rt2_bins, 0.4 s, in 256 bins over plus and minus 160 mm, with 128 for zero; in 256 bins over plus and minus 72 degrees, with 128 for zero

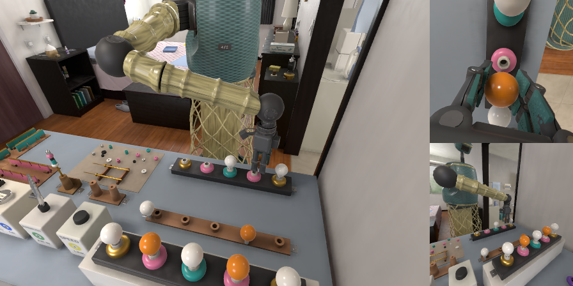R 660 119 107, 0 1 -100, -89 45 0, 41. Camera 1251 -50 656, -79 0 -61, 1 100 -1

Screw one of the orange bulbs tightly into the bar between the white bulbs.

0 126 124 127 128 128 128 173
